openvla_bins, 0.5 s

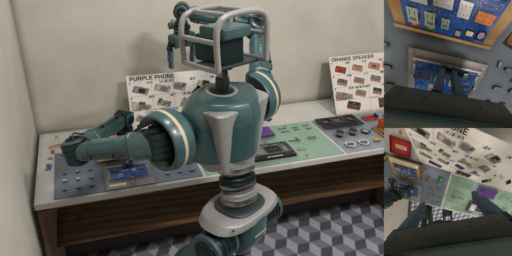R -42 -272 1697, -1 88 48, 70 -34 63, 110. L -260 146 1662, -1 88 47, 96 -12 24, 15. Base. Camera 953, 1 -88 -48

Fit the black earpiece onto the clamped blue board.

128 128 128 128 128 128 255 128 126 127 128 129 126 70 128 128 128
